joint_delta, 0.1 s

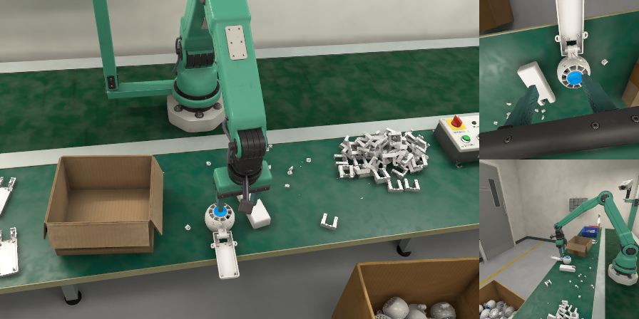R joints -4 26 101 62 -1, 432 28 111, -15 -1 -99, 8 -100 0, 65. Camera 1070 -160 952, -66 19 -73, 20 98 7

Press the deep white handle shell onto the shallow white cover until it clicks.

R461382698281504500
